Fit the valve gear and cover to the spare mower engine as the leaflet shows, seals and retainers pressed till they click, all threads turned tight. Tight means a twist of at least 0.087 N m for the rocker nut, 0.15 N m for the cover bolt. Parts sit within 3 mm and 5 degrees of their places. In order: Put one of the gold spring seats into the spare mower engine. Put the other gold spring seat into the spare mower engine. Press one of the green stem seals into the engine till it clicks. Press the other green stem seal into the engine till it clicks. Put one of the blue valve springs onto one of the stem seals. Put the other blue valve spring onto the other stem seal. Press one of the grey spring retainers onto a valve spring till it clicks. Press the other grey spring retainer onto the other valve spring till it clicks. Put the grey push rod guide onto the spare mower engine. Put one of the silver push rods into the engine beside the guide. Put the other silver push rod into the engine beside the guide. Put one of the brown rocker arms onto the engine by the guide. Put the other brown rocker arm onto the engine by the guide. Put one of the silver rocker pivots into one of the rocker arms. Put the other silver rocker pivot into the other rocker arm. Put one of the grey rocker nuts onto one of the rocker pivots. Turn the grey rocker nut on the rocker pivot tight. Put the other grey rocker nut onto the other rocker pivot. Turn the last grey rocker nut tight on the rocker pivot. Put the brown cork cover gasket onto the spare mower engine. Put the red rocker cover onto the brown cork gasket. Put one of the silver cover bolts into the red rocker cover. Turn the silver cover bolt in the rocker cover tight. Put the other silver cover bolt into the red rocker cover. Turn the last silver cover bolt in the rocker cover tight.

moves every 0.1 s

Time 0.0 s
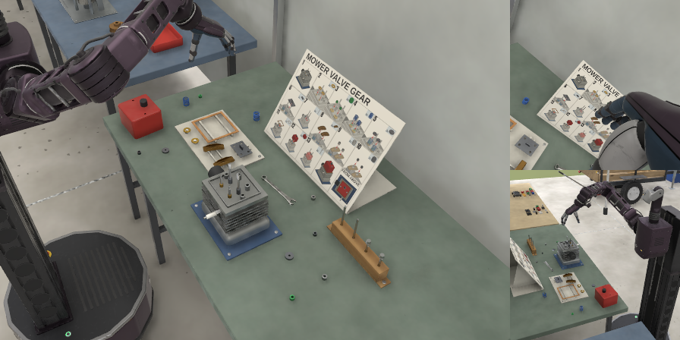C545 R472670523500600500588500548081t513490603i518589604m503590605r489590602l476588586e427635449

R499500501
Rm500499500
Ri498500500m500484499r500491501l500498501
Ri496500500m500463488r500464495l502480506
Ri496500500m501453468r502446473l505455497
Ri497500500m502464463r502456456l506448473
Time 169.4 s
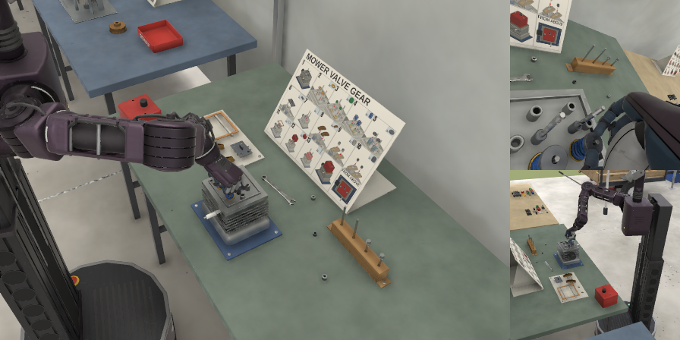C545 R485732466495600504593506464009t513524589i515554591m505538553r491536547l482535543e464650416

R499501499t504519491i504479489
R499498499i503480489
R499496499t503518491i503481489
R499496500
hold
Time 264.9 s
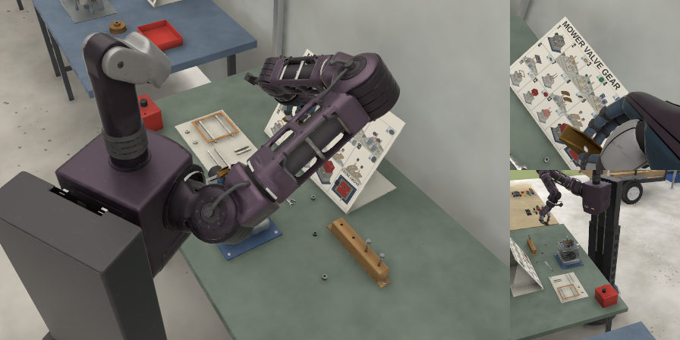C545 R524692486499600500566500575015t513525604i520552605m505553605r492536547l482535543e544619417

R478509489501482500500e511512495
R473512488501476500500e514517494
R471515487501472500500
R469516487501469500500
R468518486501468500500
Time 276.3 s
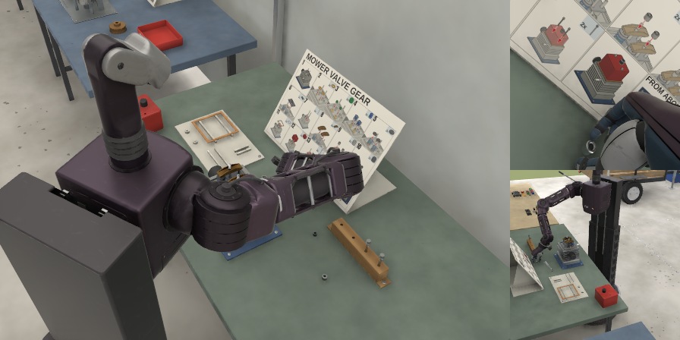C545 R543768495500600500586500551014t512521605i512557605m505537562r491534556l482533550e544683432

hold
hold
Rt500505500i501494500
Rt500504500i501494500
Rt500505500i501494500
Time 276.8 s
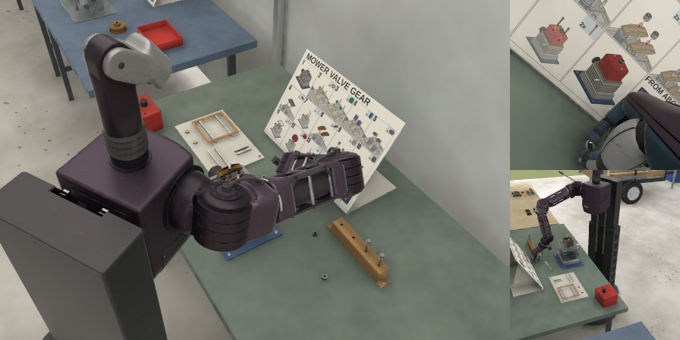C545 R543768494500600500586500551004t513528605i513552606m505537562r491534556l482533550e544683432

Rt500501499i500496499
Rt500506498i501492497m500500499r500500498l501500499
R499499499m500500497l501500498
R499497499t500508498r500500497
R499494500m500500497l500500498
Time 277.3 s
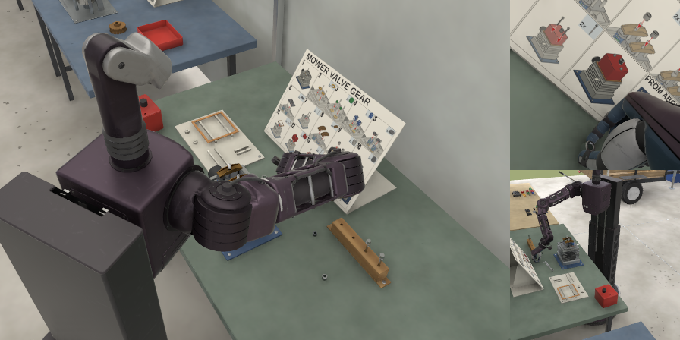C545 R543768494500600500586500551003t513528605i513549605m505537560r491534554l482533549e544683432

R499492500t501507498m500500497r500500498l500500498
R499490500r500500498l500500498
R499487500
R499488500m500500498r500501498l500501498
hold
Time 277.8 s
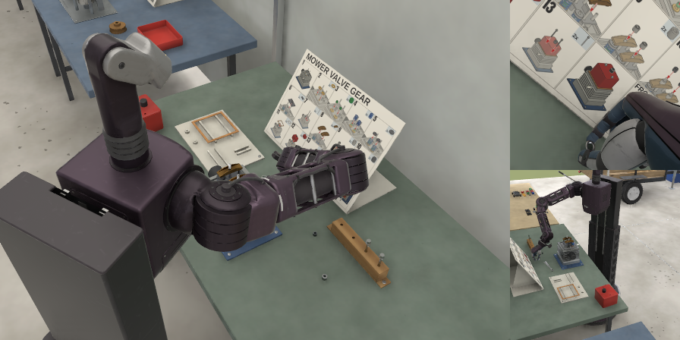C545 R543763494500600500586500551003t513528604i513550605m505537557r492534551l482533546e546680431

hold
hold
R491489498
R483478496
R472465493e505479501
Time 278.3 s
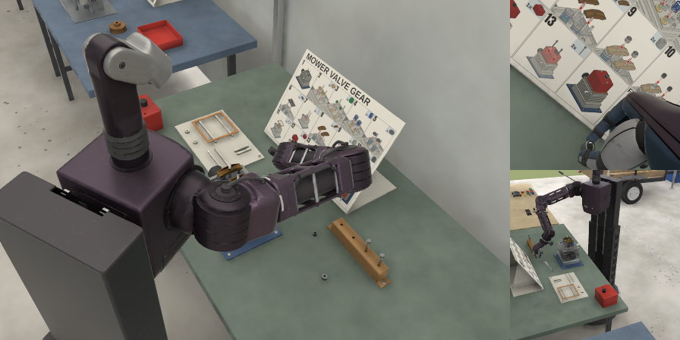C545 R539758493500600500586500551003t513528604i513550605m505537556r492534550l482534545e547678431

R466459491e502470506
R461455490500500499500e496459514
R459455490e488451521
R458455490
R458456489499500499500e474444523
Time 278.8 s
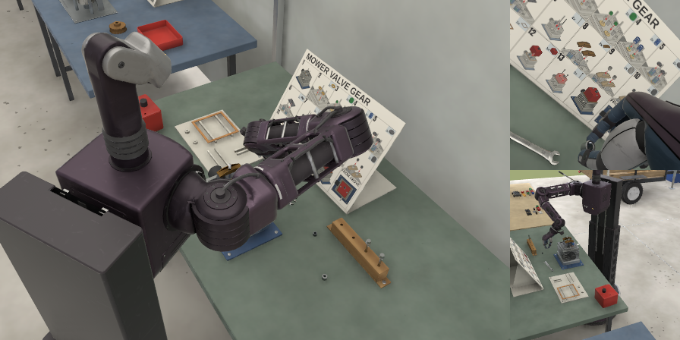C545 R522738489501600501586498551003t513528604i513550605m505537556r492534550l482534545e544659437

R457457489500500499500e465438524
R456457489e456434522
R454459488e453442516
R453461487500501499500e450447512
R452467487e448455509
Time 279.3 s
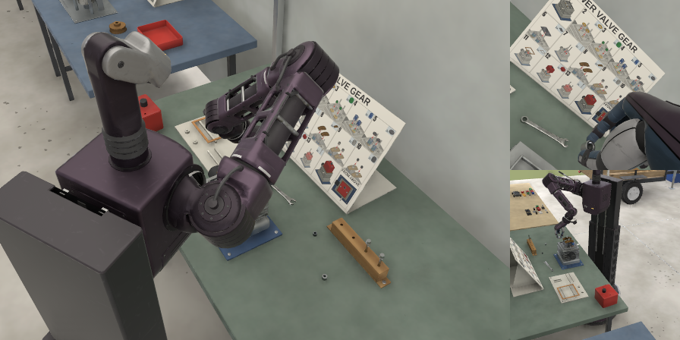C545 R501718484502600502586497551003t513528604i513550605m505537556r492534550l482534545e525631446

R452476488500500499500e458474508
R460491490e475497510
R472506493
R485515497
R493515499
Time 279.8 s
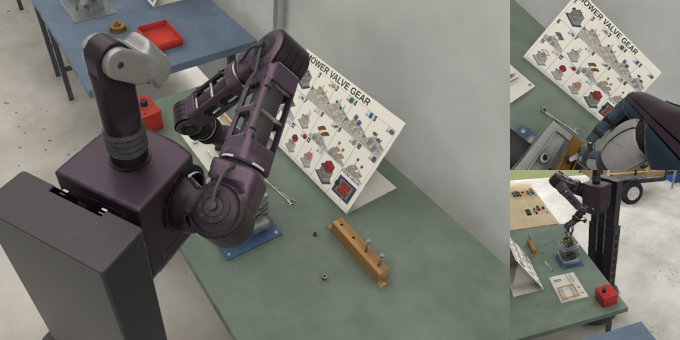C545 R485715480503600502586496551003t513528604i513550605m505537556r492534550l482534545e511628451

R497509499
hold
hold
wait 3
R500500500
R500501500
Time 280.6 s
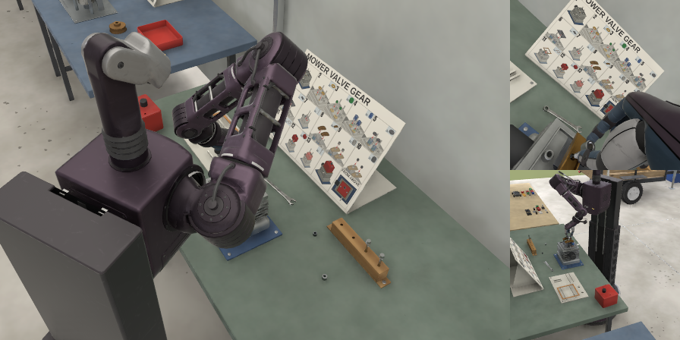C545 R485717479503600502586496551003t513528604i513550605m505537556r492534550l482534545e511630452

hold
hold
hold
R499500498501500499500
R499501497
R499503498501500499500
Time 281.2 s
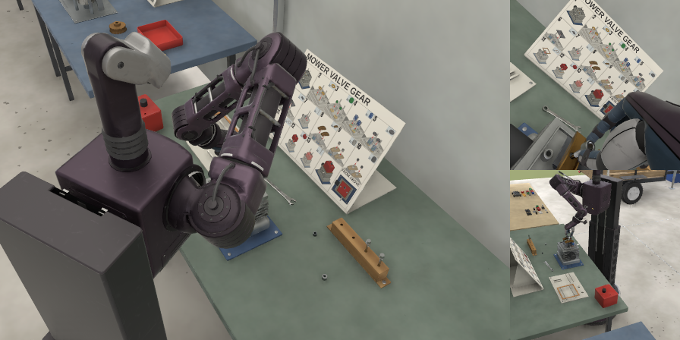C545 R485718479504600503586495551003t513528604i513550605m505537556r492534550l482534545e510630452

R499504499
R499505500
R499504500
R499504500
hold
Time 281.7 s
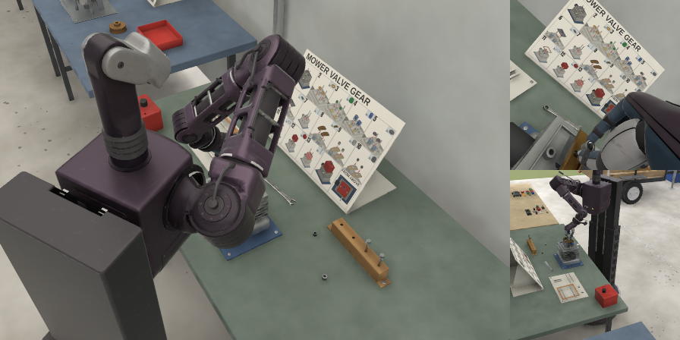C545 R485720479504600504586495551003t513528604i513550605m505537556r492534550l482534545e510632453

R500501499
hold
hold
R499500500
hold
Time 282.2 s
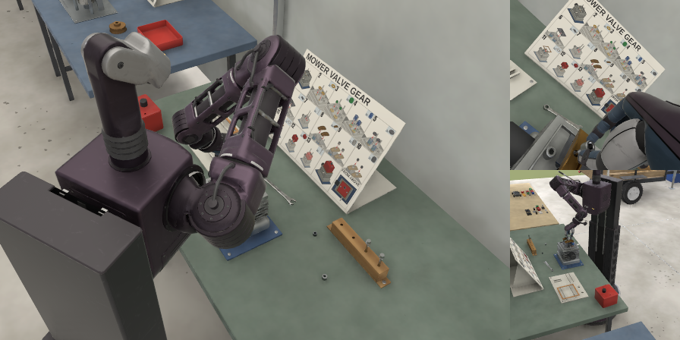C545 R485720479504600504586495551003t513528604i513550605m505537556r492534550l482534545e510632453

hold
R500501500
R500503500499500499500
R500507500
R499508500
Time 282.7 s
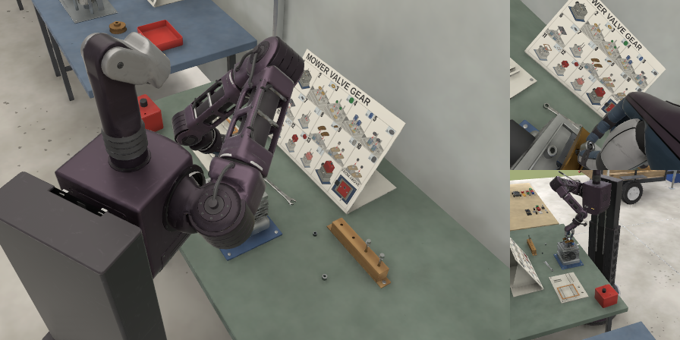C545 R485722479505600503586494551003t513528605i513549605m505537556r492534550l482534545e509633454

R499508500
R500506500
R500504500
R499502500
hold
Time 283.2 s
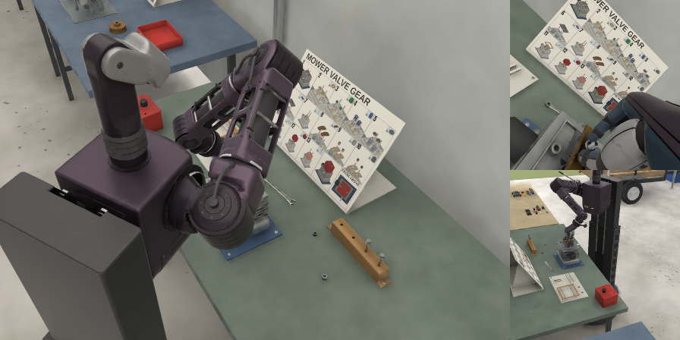C545 R485724479505600503586494551003t513528604i513549605m505537556r492534550l482534545e509635455

hold
Rt501506499i501496499
Rt500502500i500499500
Rt500499500i500501500
Rt500496500i499503500
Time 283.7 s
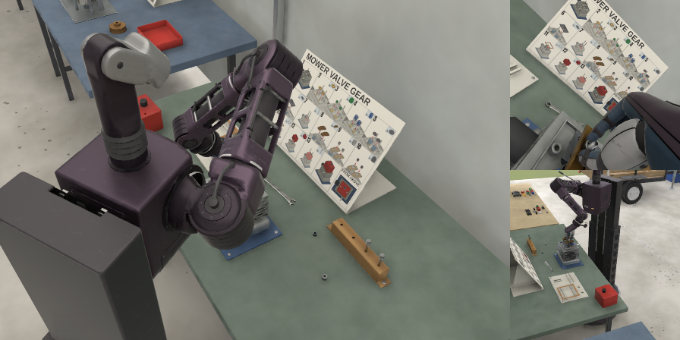C545 R485724479505600503586494551004t513528604i513551606m505537556r492534550l482534545e509635455

Rt500496500i500503500
Rt500496500
hold
Rt500497500
Rt500496501
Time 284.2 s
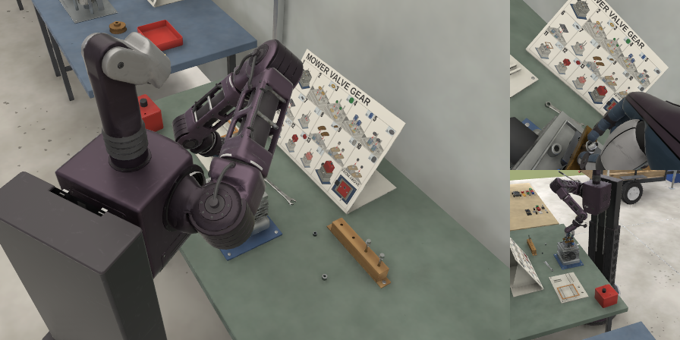C545 R485724479505600503586494551007t513526604i513554606m505537556r492534550l482534545e509635455

R499499499
R499496499t500496501
R499492499
R499489500t500499500m500500502r500500501l500500501
R499486500t500501500i499501500m500499503r500500503l500499502
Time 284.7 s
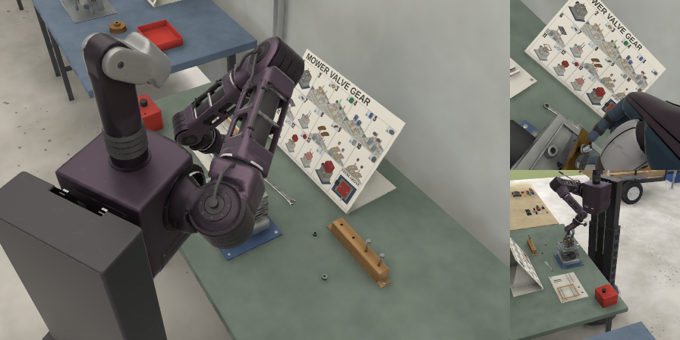C545 R485722479505600503586494551011t513522605i513554606m505537556r492534550l482534545e510633454

R499485499m500499503l501498503e500486494
R500489499m500499503r500501503
Rt500501500m500500502r500500502l500500501
Rm500500502r500500502l500500501
hold
Rm500500502l500500501
